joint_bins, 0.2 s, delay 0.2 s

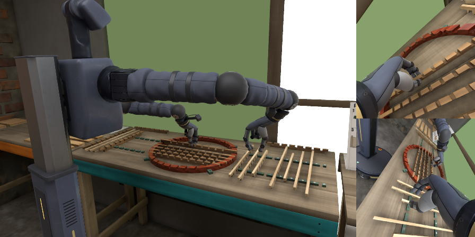R joints 87 76 -101 68 131 -84 -105, 450 -499 915, 0 0 -100, 0 100 0, 24, tips 15 27 124, 23 67 126, 6 67 126, -10 40 66, -21 39 59. L joints 62 -2 -85 73 25 -83 86, 566 -101 822, 0 0 -100, -99 -13 0, 7, tips 15 -35 124, 24 -58 125, 6 -57 125, -9 -40 59, -20 -38 54. Torso joints 691. Base. Camera -452 -877 1269, 74 63 -23, 64 -77 -4

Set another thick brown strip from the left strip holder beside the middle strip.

128 128 128 128 128 128 128 66 128 128 128 128 128 128 128 128 128 128 128 128 128 128 128 127 128 127 126 127 130 128 0 128 128 128 128 128 128 128 128 128 128 128 128 128 128 128 128 128 128 128
